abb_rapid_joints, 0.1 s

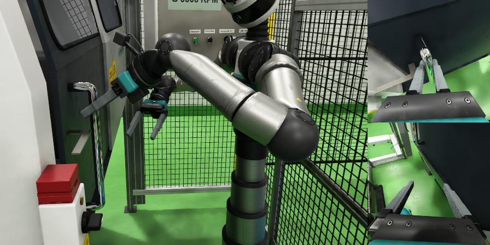R joints 14 61 -32 133 -110 43 -11, 354 -66 1012, 40 72 -57, 86 -50 -4, 80. L joints 24 72 -2 129 -110 67 23, 450 256 1188, 77 -26 -58, -33 -94 0, 20. Torso joints 322. Camera 317 971 1392, -9 -95 -31, -100 9 1
T_ROB_R: MoveAbsJ [13.7,61.3,-32.0,132.5,-109.8,43.0,-11.0], vmax, fine, tool0;
T_ROB_R: g_MoveTo 80.0;
T_ROB_L: MoveAbsJ [24.1,72.5,-2.0,128.5,-109.6,67.4,22.7], vmax, fine, tool0;
T_ROB_L: g_MoveTo 20.0;
Set_torso [322.0];

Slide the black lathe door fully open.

T_ROB_R: MoveAbsJ [13.4,61.9,-31.8,132.2,-108.5,42.3,-11.9], vmax, fine, tool0;
T_ROB_L: MoveAbsJ [39.8,63.2,-16.6,132.6,-116.4,76.3,29.3], vmax, fine, tool0;
T_ROB_L: g_MoveTo 13.9;
